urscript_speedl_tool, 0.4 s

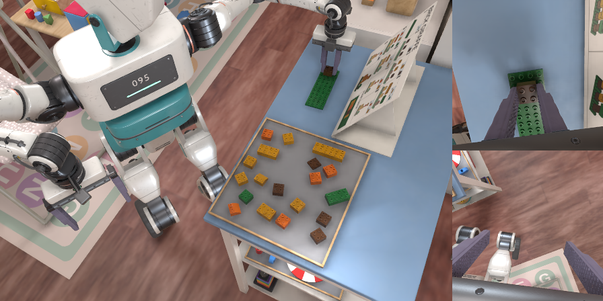R -405 839 415, 0 100 0, -86 0 -50, 128. L 254 1035 1023, 0 100 0, 90 0 -44, 30. Camera 1829, -9 82 56, 99 11 0

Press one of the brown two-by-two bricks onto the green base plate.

speedl(in_tool([0.000, 0.000, 0.000, 0.00, 0.00, 0.00]), a=5) # right
rq_move(0) # right
speedl(in_tool([0.000, 0.000, 0.029, 0.00, 0.00, 0.00]), a=5) # left
rq_move(255) # left
